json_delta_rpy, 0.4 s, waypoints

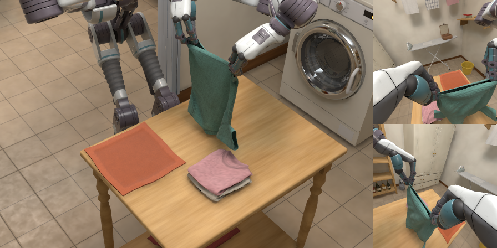R 642 -46 1157, 22 23 -95, 73 -68 0, 0, tips 20 52 153, 30 63 155, 4 59 153. L 847 -1 1161, -32 -10 -94, -29 96 0, 0, tips 22 -52 153, 31 -66 155, 8 -58 153. Base. Camera 1913 -742 2073, -66 36 -66, 45 89 3

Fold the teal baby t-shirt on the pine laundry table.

{"right": {"position": {"x": -1.0, "y": -2.5, "z": -24.8}, "rotation": {"roll": -1.9, "pitch": 0.8, "yaw": -1.2}, "thumb": {"thumb_x": 6.3, "thumb_y": 37.7, "thumb_z": -18.8}, "index": {"index_x": -1.5, "index_y": -27.3, "index_z": -13.7}, "middle": {"middle_x": 2.9, "middle_y": -9.9, "middle_z": -5.7}}, "left": {"position": {"x": -0.5, "y": -1.7, "z": -24.3}, "rotation": {"roll": -0.6, "pitch": -2.2, "yaw": 0.0}, "thumb": {"thumb_x": 4.4, "thumb_y": -37.9, "thumb_z": -19.4}, "index": {"index_x": -2.6, "index_y": 27.6, "index_z": -13.9}, "middle": {"middle_x": -1.4, "middle_y": 9.4, "middle_z": -5.3}}}
